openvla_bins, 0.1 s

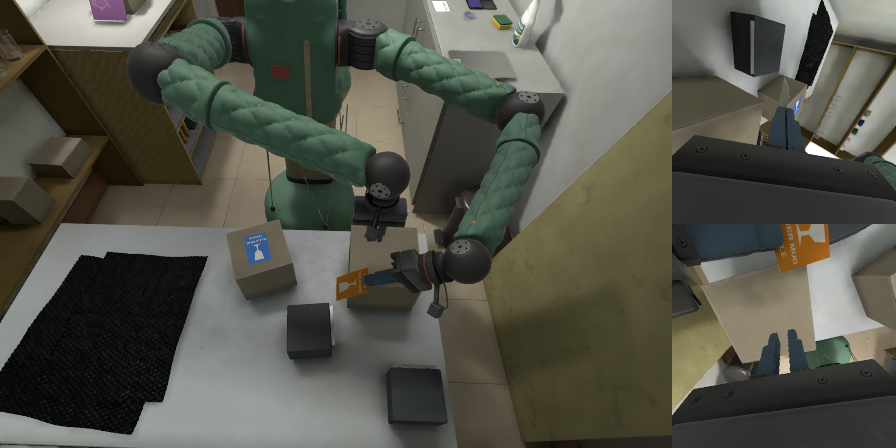R 92 28 791, -1 57 82, -100 -5 3, 13. L 78 125 742, -84 26 47, -53 -50 -68, 0. Base. Camera 1657, 1 -57 -82

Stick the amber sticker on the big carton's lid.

128 128 128 128 128 128 30 140 117 136 128 125 132 0 128 128 128
